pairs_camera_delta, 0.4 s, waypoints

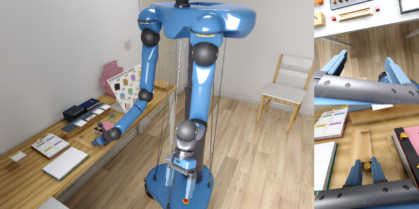R -405 242 1377, -70 31 65, 48 -47 74, 26. L 80 314 787, -13 99 9, -64 -15 75, 94. Base. Camera 919, -4 -86 -51

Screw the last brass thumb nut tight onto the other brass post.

R: position x=+0 y=+0 z=+1 rotation rx=-0.4 ry=-0.1 rz=+0.2 grip=-25 | L: position x=+0 y=+0 z=+0
